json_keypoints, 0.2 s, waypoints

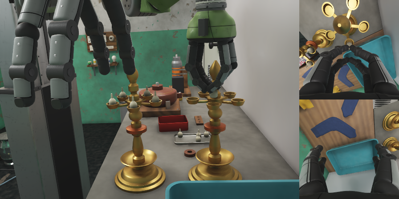R 385 -513 342, 0 0 -100, 0 100 0, 126, tips 18 -74 147, 18 74 147, -18 74 147, -18 -74 147. L 486 -200 262, 0 0 -100, 97 -25 0, 0, tips 18 8 147, 18 -8 147, -18 -6 146, -18 6 146. Base. Camera 540 -766 391, -31 91 -27, 95 31 -6
{"right": {"points": [385.4, -512.8, 461.9, 385.4, -586.0, 342.0, 385.4, -439.9, 341.9], "thumb": [18.5, -73.8, 146.7], "index": [18.4, 73.7, 146.7], "middle": [-18.4, 73.7, 146.7], "ring": [-18.4, -73.7, 146.7]}, "left": {"points": [485.4, -199.6, 382.1, 495.2, -202.4, 262.2, 475.9, -197.3, 262.1], "thumb": [18.3, 7.8, 146.8], "index": [18.4, -7.8, 147.1], "middle": [-18.4, -5.9, 146.0], "ring": [-18.4, 6.2, 146.1]}, "base": [0.0, 0.0, 0.000]}

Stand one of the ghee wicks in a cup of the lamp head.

{"right": {"points": [385.3, -512.8, 462.0, 385.4, -586.0, 342.1, 385.4, -439.9, 341.9]}, "left": {"points": [485.3, -200.5, 370.7, 495.1, -203.2, 250.7, 475.8, -198.2, 250.7], "thumb": [18.3, 2.2, 144.5], "index": [18.4, 0.8, 143.7], "middle": [-18.4, 0.6, 143.3], "ring": [-18.4, -0.5, 143.3]}, "base": [0.1, 0.0, 0.000]}
